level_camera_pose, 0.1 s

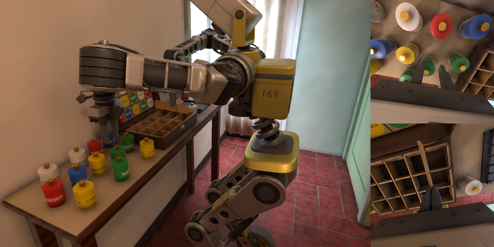R -66 330 1035, -4 100 2, 44 0 90, 3. L -261 340 712, 0 100 0, 44 0 90, 34. Base. Camera 436, -1 39 92, 100 3 0
R483583509496600502544500590003 L435585428500600500544500590034 B500500500

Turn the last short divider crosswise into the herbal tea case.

R483585509496600502545500590000
